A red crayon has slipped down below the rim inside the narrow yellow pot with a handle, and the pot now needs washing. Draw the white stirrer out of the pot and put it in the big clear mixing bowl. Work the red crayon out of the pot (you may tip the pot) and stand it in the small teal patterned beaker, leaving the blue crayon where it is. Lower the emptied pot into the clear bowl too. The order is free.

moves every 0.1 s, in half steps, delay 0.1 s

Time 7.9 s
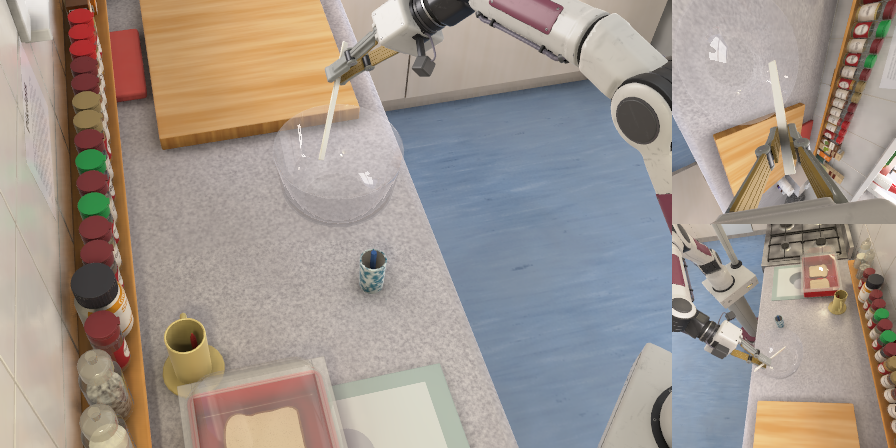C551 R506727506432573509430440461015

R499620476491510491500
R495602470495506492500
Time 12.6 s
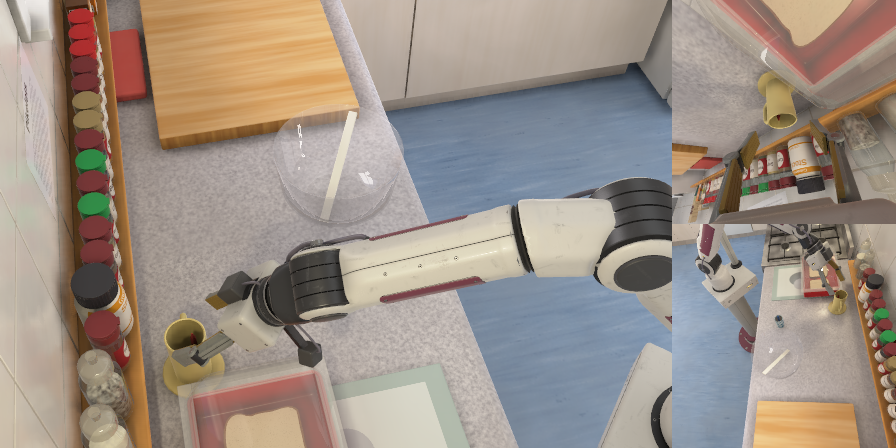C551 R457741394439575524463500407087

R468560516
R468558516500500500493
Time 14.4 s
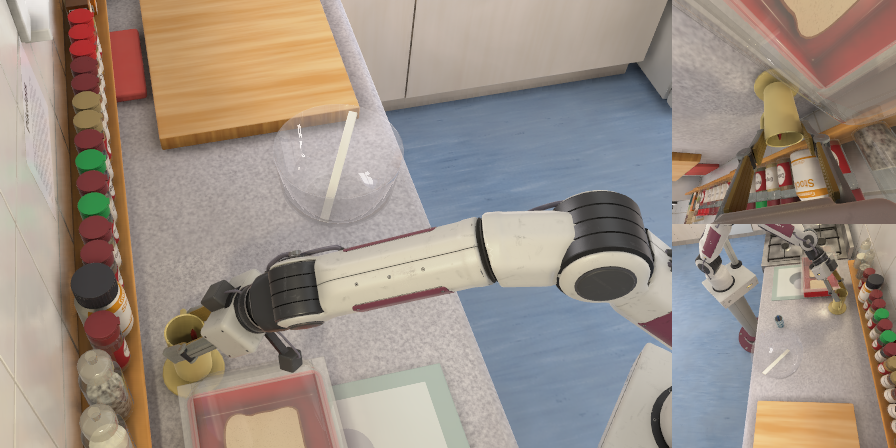C551 R451749397439576524463500407058

R534446500
R522470500
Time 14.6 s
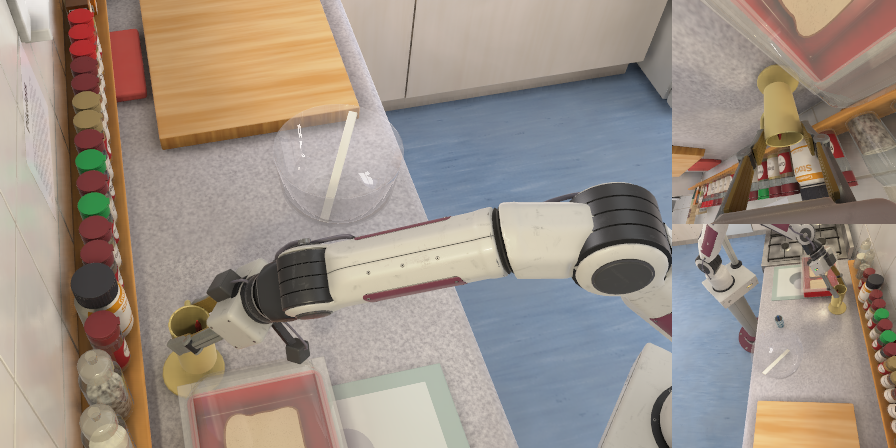C551 R454743397439575524463500407058

hold
R502498500
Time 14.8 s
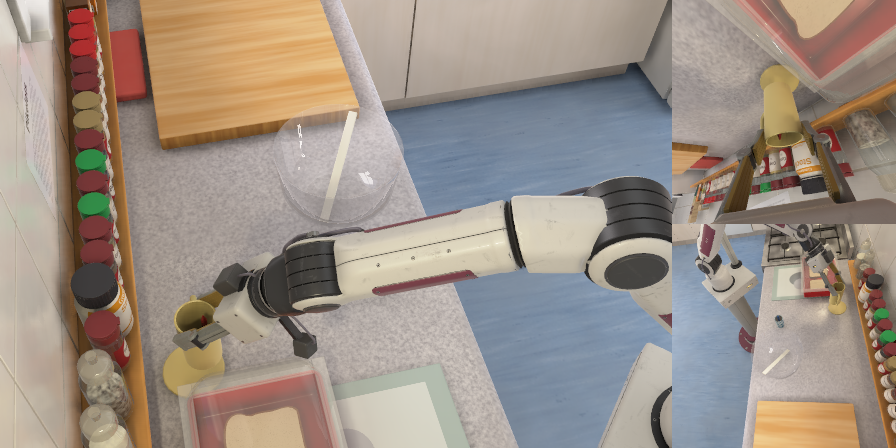C551 R456741397439576524463500407058

hold
hold
hold
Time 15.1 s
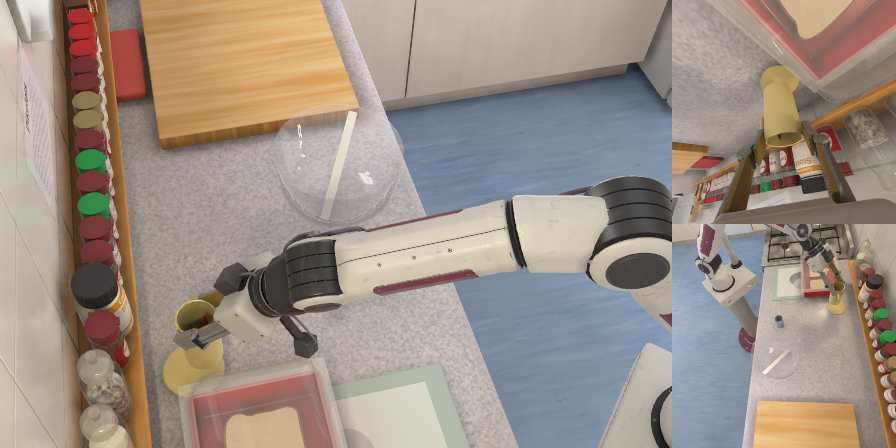C551 R456740397439576524463500407058

hold
R502500514514482496500
R505500528529462493500
R506502540543444489500
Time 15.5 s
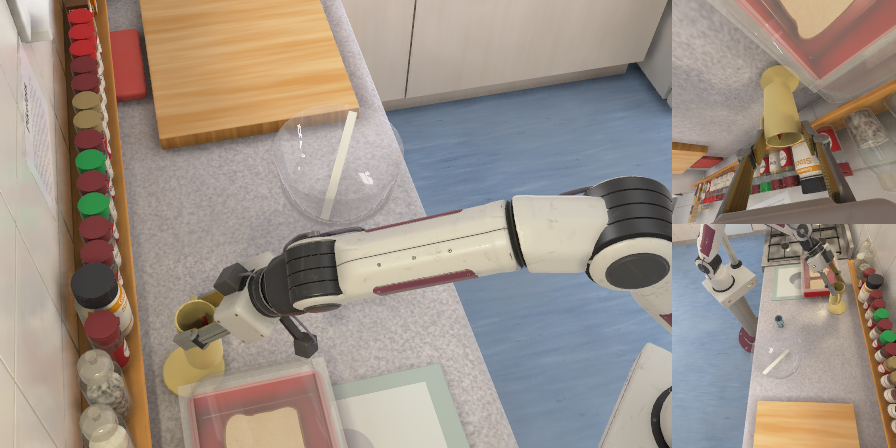C551 R456741398439575524467504406058

R507504543549436488500
R507510545553434488500
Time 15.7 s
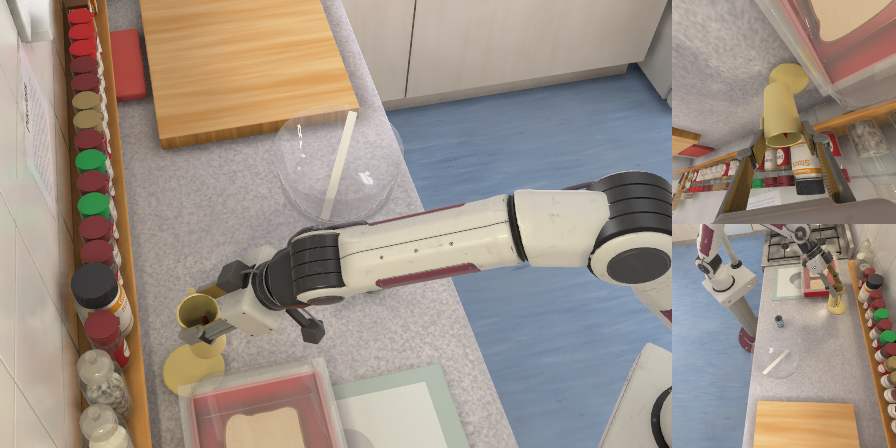C551 R457741401437574523484516403058

R507512545555432488500
R507516543557434486500
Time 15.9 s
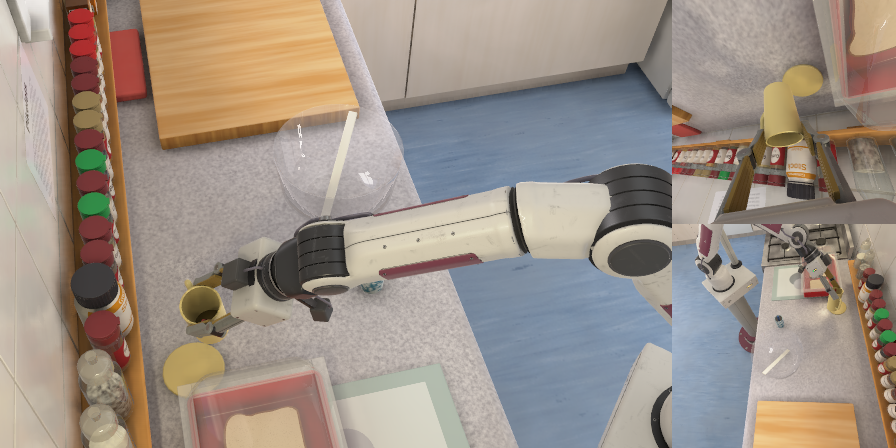C551 R457742405435573522503531405058

R507518542559434485500
R506524540559434485500
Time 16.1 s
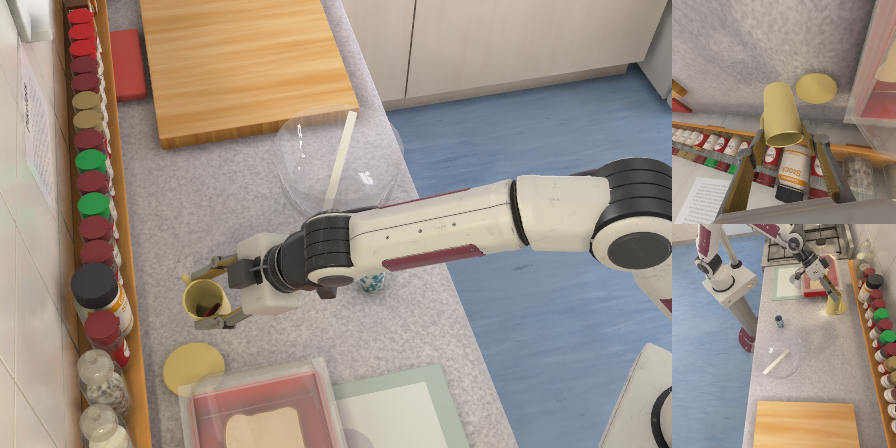C551 R458743408434572521518542411058

R506528540559434487500
R506530538559436487500
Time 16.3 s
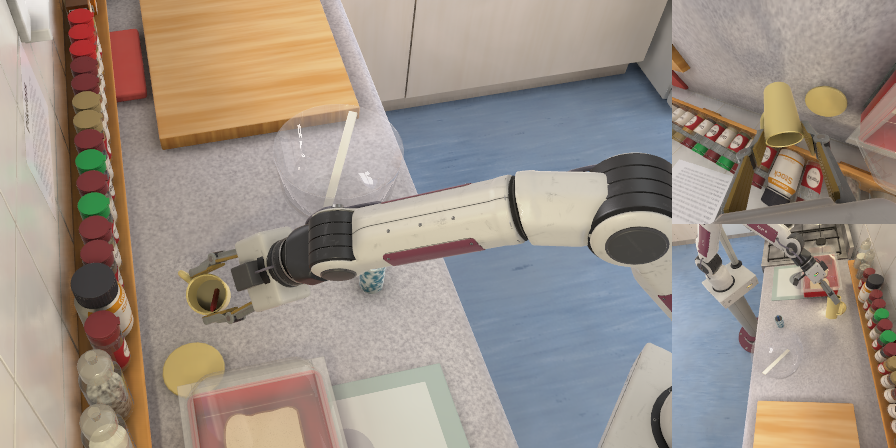C551 R458745412433572520539557428058

R508532537561436487500
R506530538561438487500
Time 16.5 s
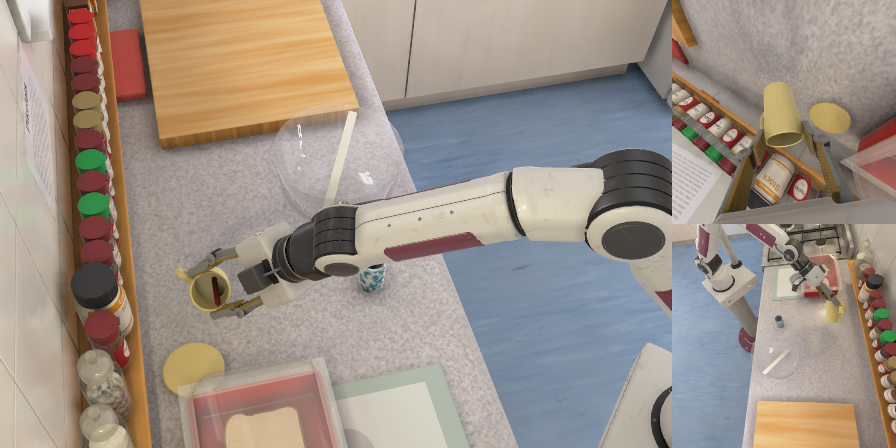C551 R459747414432571520550564442058

R506532538561438487500
R506530538561440487500
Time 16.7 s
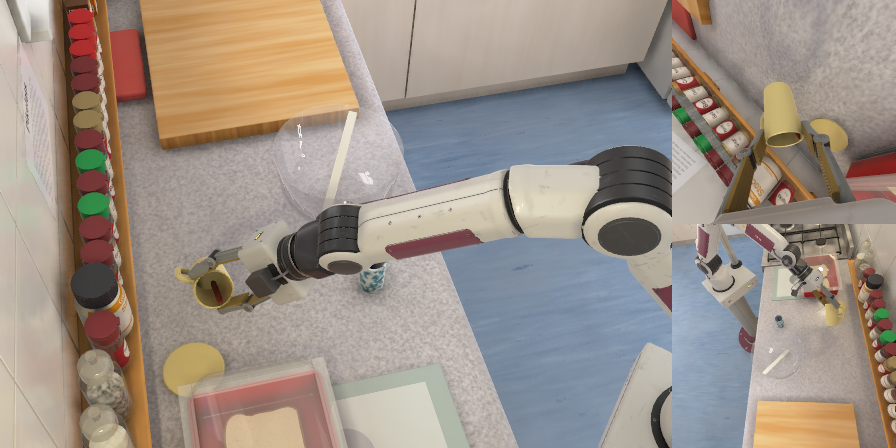C551 R460750418431570520563571470058

R506532536563442487500
R506530538563442487500
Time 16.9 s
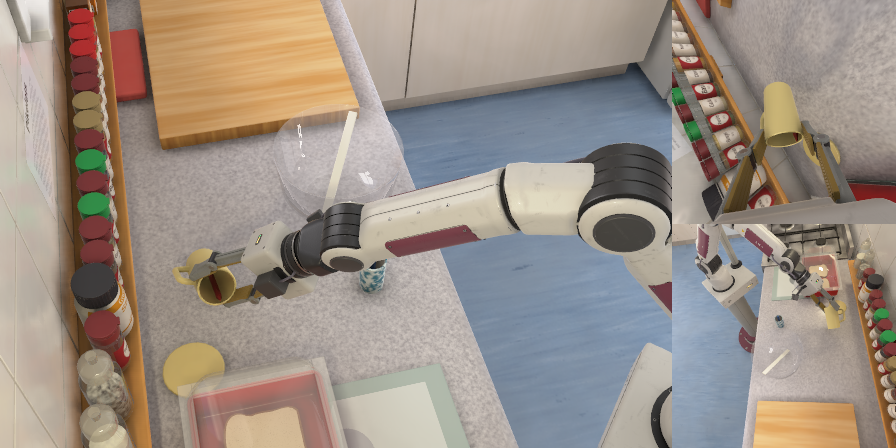C551 R460752420430569520568572487058

R506530536565442487500
R506532540567440486500
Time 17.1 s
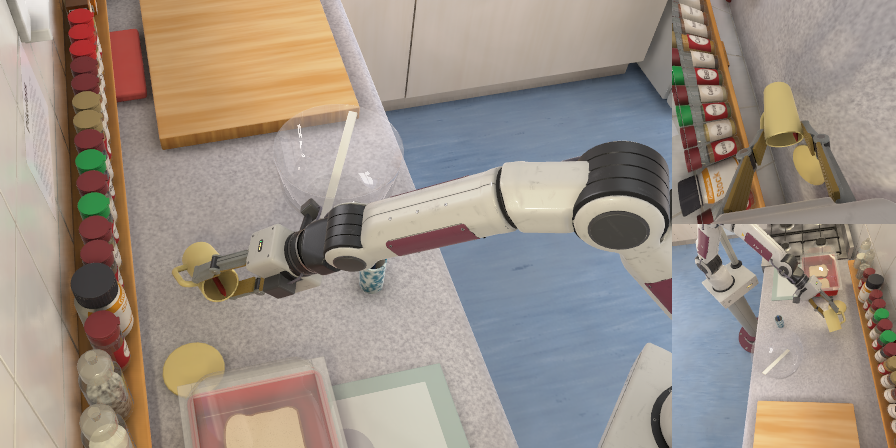C551 R460755423429568520571570512058

R506532538563444489500
R505526530553456492500
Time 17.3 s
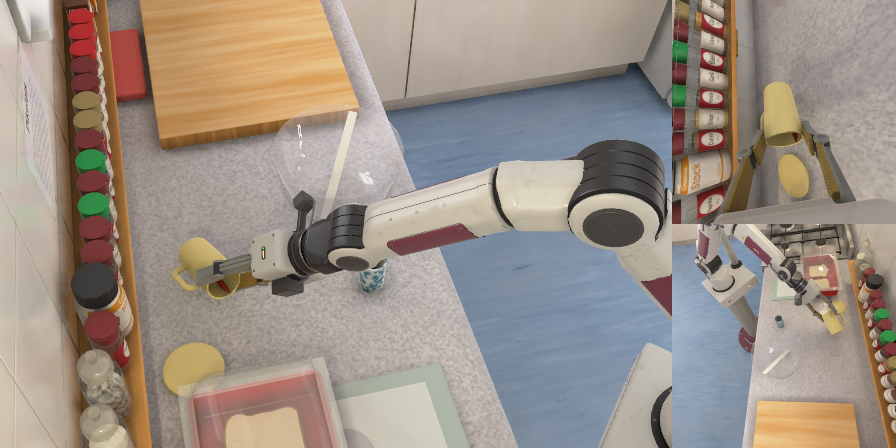C551 R461758427428566521568560542058

R504520522542466497500
R506514515534474500500
